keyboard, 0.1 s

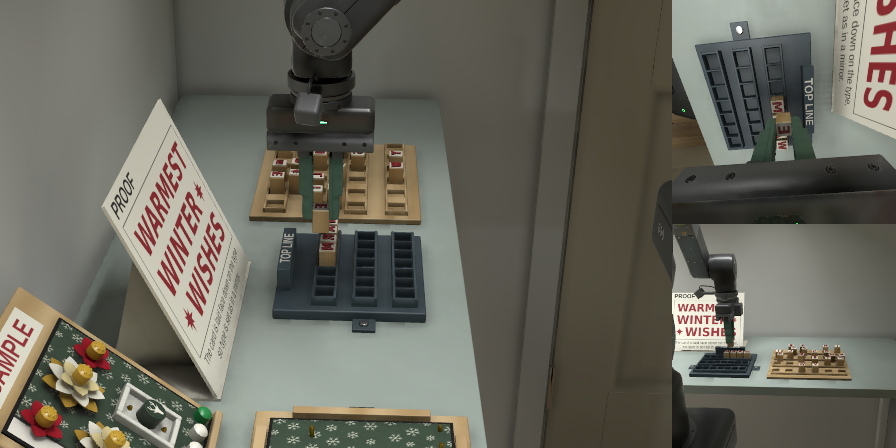R -12 514 1100, 0 100 1, -100 0 4, 17. Base. Camera 597, 0 44 90, 100 -1 0

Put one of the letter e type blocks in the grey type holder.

> d2 f3 s9 x7
